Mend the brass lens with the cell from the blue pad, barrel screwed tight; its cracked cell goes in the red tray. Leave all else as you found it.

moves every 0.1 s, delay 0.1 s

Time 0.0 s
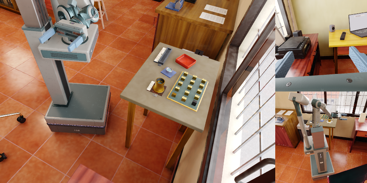C547 R435595387466507406406501534110e424526493

hold
R505502502502500499500
R514505504504500497496
R527509507508500494500
R539513511513501491497
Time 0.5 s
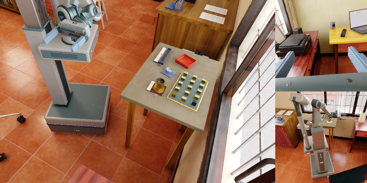C547 R439596388467512407406503534106e424526494

R547515513516501489500
R550517514516501489497
R550517514516502489500
R550517514517502489497
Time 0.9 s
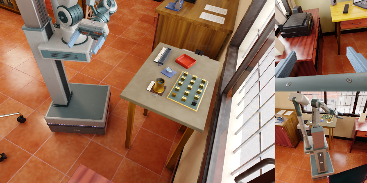C547 R459603394469538413407508537100e427526495

R550517515517502489500
R549518515517502489500
R549518514517503489500
R549517514517503489495
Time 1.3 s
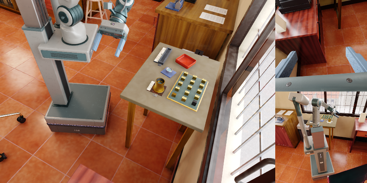C547 R480610401474563427410512542097e435528493

R550517514517503490500
R550517514517503490497
R549517514517504490500
R549517515517504490497
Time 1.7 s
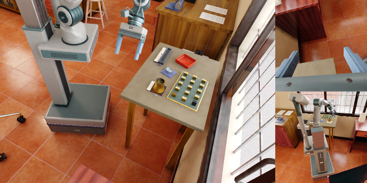C547 R501617408480582446414512550089e446532487

R550517515517504490500
R550518514517504491497
R549520514518504491500
R549523514518504491500
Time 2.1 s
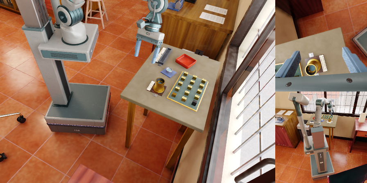C547 R522625415489595470419509558083e457539479

R546527513516504492500
R542532512515504493497
R533537510512503495500
R522542506508502496500
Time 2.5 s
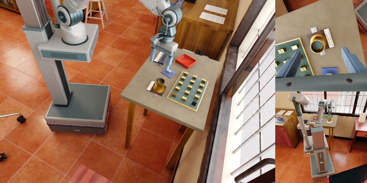C547 R541637421498600495423502564080e469551469

R511539503504501498500
R503529501
R500517501
hold
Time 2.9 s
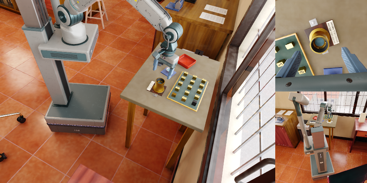C547 R545652423499600500424499565080e475560464

hold
hold
R500500500
R500500500500503500500
R500500500500515500500
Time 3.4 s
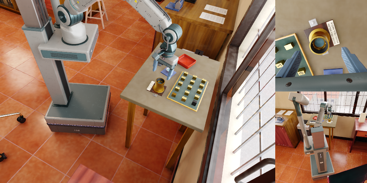C547 R545652423500600500424500565080e475560464

R500500500500529500500
R500500500499542500500
R500499500499551500500
R500499500500556500500
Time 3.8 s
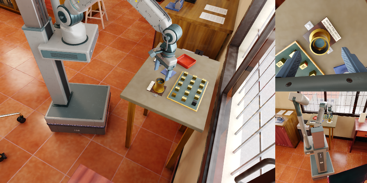C547 R545652423500600500454500589080e477560466

R500500500500557500500
R500500500499556500500
R500500500499556501500
R500500500500556500500
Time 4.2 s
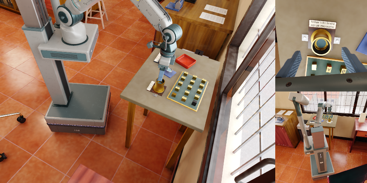C547 R545652423500600500535500594080e480560471

R500500500500556500500
R500499500500556500500
R500500500500556500500
R500500500500556500500
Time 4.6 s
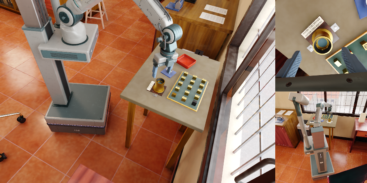C547 R545652423500600500593500537080e483562476

R500500500499556501500
R500500500499556501500
R500500500500557500500
R500499500500557500500
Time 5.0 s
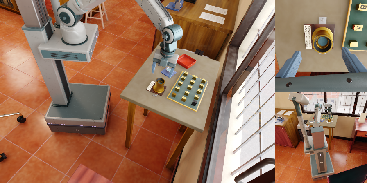C547 R545652423500600500590500457080e487564482

R500500500500556500500
R501500501499556500500
R500500500499554500500
R500500500500545500500
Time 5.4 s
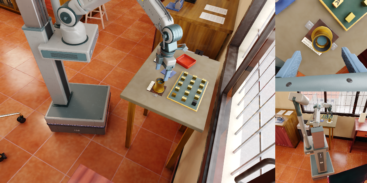C547 R545652423500600500528500404080e490567486

R500501500500535500500
R500506500500524500500
R501513499500516500500
R503519499500515500500
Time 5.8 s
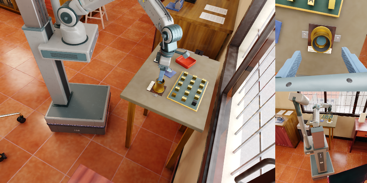C547 R545653423500600500474500403080e493569489

R503524499500517499497
R502528500500517499500
R501528499500515500500
R501525499500512500500
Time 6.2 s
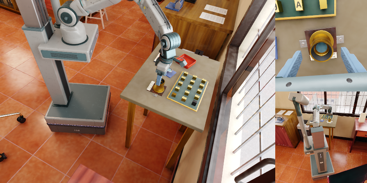C547 R546663423501600500452501412077e496575489

R500519500499508500500
R500509500
R500502500500501500500
R500500500
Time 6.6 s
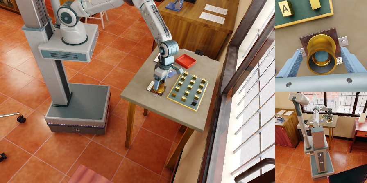C547 R547671423501600500441500419077e498579489

hold
R500500500500500500485
hold
R499499500500500500460
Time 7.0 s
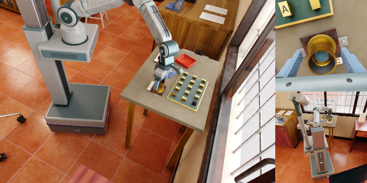C547 R547671423501600500441501420072e498579489

R499499500500500500460
R499499501500500500490
R499499501500500500490
R499499501500497500490
R499499500500486500500
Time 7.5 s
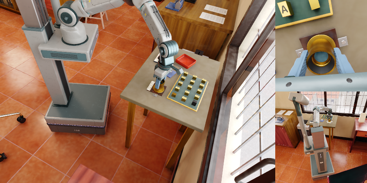C547 R547672422501600500441500420049e498579489

R499500500500473500500
R499500500500460500500
R499500500500450500500
R499500500500446500500e493492492
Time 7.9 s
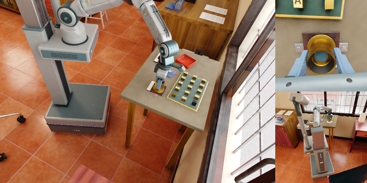C547 R547671423501600500472500404049e497577486

R498500500500446500500
R498500499500446500500
R499500499500446499500
R499500499500446499500
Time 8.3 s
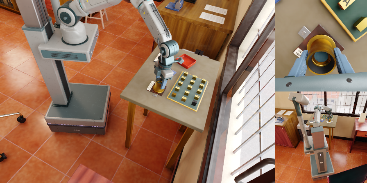C547 R547671423500600500550500413049e494574482

R499500499500446499500
R499500498500446499500
R499500498500446499500
R500500498500447499500
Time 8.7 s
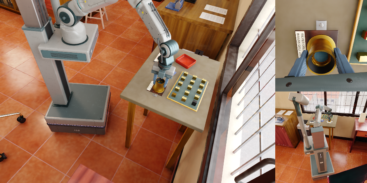C547 R546671423500600500597500475049e490571477

R500500498500446499500
R500500498500446499500
R500501498500446499500
R501501498500446499500
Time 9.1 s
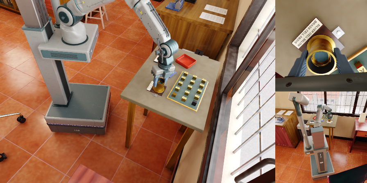C547 R546671423500600500586500552049e487569472

R501501498500446499500
R501501498501446499500
R501501499501446499500
R501501499501447500500
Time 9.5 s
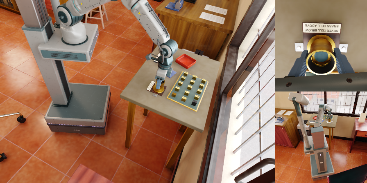C547 R546671423501600499523500597049e483568466

R501501499501446500500
R501501500501446500500
R501501500501446500500
R501501501501446500500
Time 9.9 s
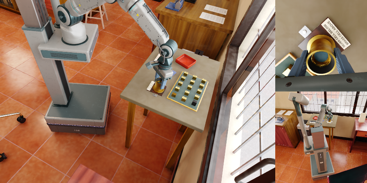C547 R546671422501600499446501584049e479568460

R501501501501446500500
R500501501501446500500
R500501501501446500500
R500501502501446501500
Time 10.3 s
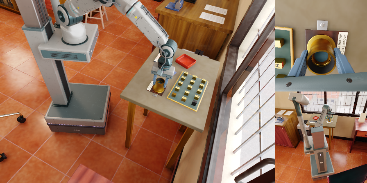C547 R546671422501600499402501520049e475569454

R499501502501447501500
R499501502501447501500
R499501502501448501500
R498502502500457501500
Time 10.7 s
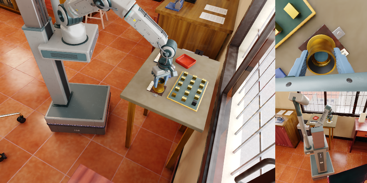C547 R547671422502600500417501444049e472571448

R498502502500469501513
R498502501500483501500
hold
hold
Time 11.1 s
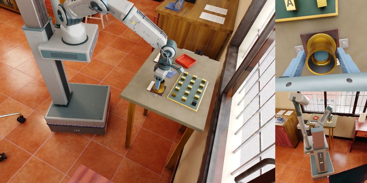C547 R546671423501600500452500412062e470573445

R500499500
hold
hold
R500500500500502500500
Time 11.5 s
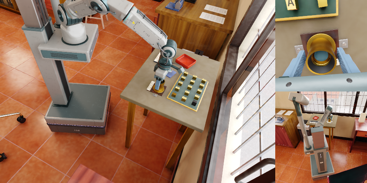C547 R546671423501600500453500412062e470573445

R500500500500512500500
R500500500500525500500
R500499500500539500500
R500500500500548500500
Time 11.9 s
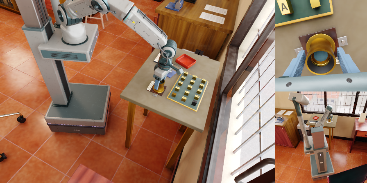C547 R546671422501600500437500422062e471572446

R500500500500553500500
R500500500500554500500
R500499500500554500500
R499500500500554500500
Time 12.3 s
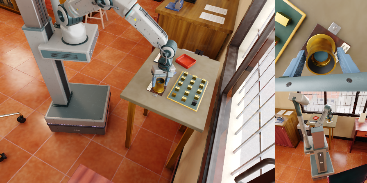C547 R546671422501600500401501486062e474570451

R500500500500554500500
R500499500500553501500
R500499500500553501500
R500500500500554500500
